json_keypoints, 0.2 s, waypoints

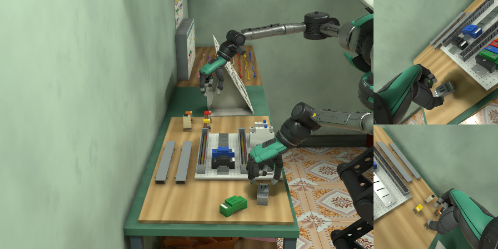R 589 -321 151, 0 1 -100, 94 35 0, 23, tips 15 20 124, 15 73 125, 6 43 75, -10 40 66, -22 39 60. L 434 200 70, 0 0 -100, -99 13 0, 25, tips 15 -19 124, 15 -75 126, 6 -43 74, -10 -40 66, -22 -39 59. Base. Camera 529 1253 664, 9 -92 -38, -100 -8 -5
{"right": {"points": [588.2, -322.1, 271.1, 568.4, -328.8, 151.0, 608.7, -313.9, 151.2], "thumb": [15.2, 20.2, 123.9], "index": [15.0, 72.9, 125.0], "middle": [6.3, 43.5, 74.6], "ring": [-10.0, 40.2, 66.4], "little": [-21.5, 39.0, 60.0]}, "left": {"points": [434.1, 199.9, 190.3, 412.0, 203.0, 70.3, 456.9, 197.1, 70.4], "thumb": [15.3, -18.8, 124.3], "index": [15.0, -74.5, 125.6], "middle": [5.9, -43.5, 73.9], "ring": [-9.8, -40.4, 66.1], "little": [-21.8, -39.5, 59.4]}, "base": [0.0, 0.0, 0.000]}

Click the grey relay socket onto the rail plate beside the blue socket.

{"right": {"points": [587.3, -321.2, 270.4, 567.9, -328.5, 150.2, 608.5, -313.3, 150.6], "thumb": [14.9, 20.0, 123.9], "index": [14.8, 73.1, 125.0], "middle": [6.3, 43.5, 74.7], "ring": [-9.3, 40.3, 66.0], "little": [-20.7, 39.0, 59.8]}, "left": {"points": [433.7, 199.7, 169.7, 411.6, 202.8, 49.7, 456.3, 197.0, 49.8], "thumb": [15.4, -20.3, 124.3], "index": [14.9, -72.3, 125.6], "middle": [5.9, -43.5, 73.4], "ring": [-9.8, -40.4, 66.2], "little": [-21.6, -39.5, 59.4]}, "base": [0.3, 0.4, 0.000]}
